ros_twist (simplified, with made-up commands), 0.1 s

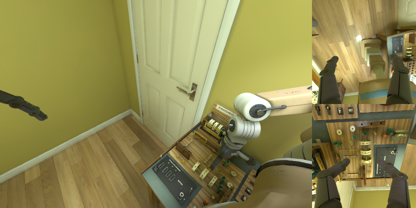R 176 -412 189, 0 0 -100, -10 99 0, 70, tips 0 -43 145, 0 43 145. L 400 160 530, 0 0 -100, 0 -100 0, 126, tips 0 75 146, 0 -74 147. Base. Head -30 40. Camera 88 -45 740, 66 -38 -65, -50 -87 0

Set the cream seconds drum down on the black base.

right_twist: {linear: {x: -0.003, y: -0.027, z: -0.064}, angular: {x: 0.00, y: 0.01, z: -0.25}}
right_gripper: {position: 0.066}
right_thumb: {thumb_x: 0.000, thumb_y: 0.024, thumb_z: -0.037}
right_index: {index_x: 0.000, index_y: -0.034, index_z: -0.050}
left_twist: {linear: {x: 0.000, y: 0.000, z: 0.000}, angular: {x: 0.00, y: 0.00, z: 0.00}}
left_gripper: {position: 0.126}
left_thumb: {thumb_x: 0.000, thumb_y: 0.000, thumb_z: 0.000}
left_index: {index_x: 0.000, index_y: 0.000, index_z: 0.000}
cmd_vel: {linear: {x: 0.000, y: 0.000}, angular: {z: 0.00}}
head: {pan: 0.00, tilt: 0.00}
